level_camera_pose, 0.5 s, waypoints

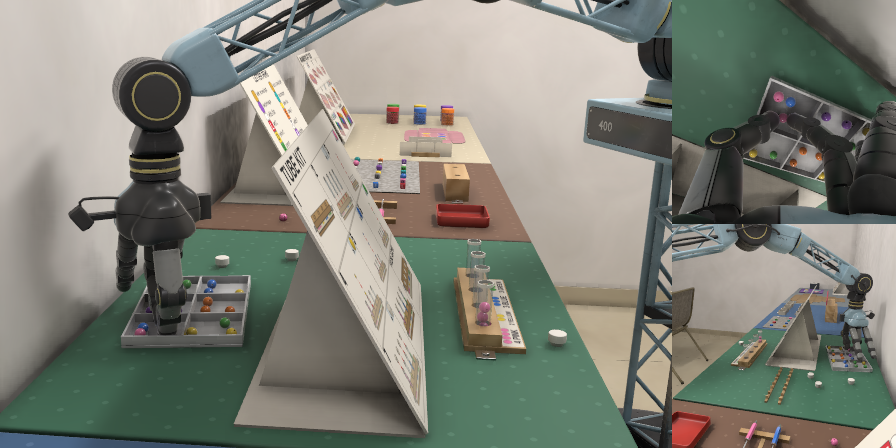R -212 375 901, 1 100 -1, -40 1 92, 9, tips 0 -18 176, 30 120 161, 0 14 178, -30 117 164. Base. Camera 402, 0 27 96, 100 -1 0
R447594475501600499460501592009t500500500i500500500m500500500r500500500 B500500500

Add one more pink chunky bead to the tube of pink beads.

R447590476501600500460501592000t500504498m500497499r500499501
